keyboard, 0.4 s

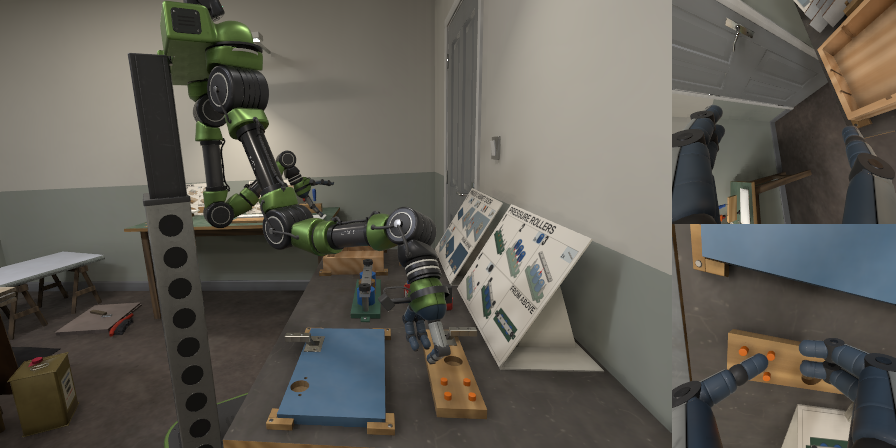R 146 378 610, 0 100 2, -18 -2 98, 30, tips 0 -24 129, 12 23 130, -12 23 130. L -59 198 1573, 76 51 40, -31 83 -47, 126, tips 0 75 145, 12 -74 147, -12 -74 147. Base. Camera 443, -1 20 98, 100 5 0

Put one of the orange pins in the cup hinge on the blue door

R> d17 f10 s10 k1 q1
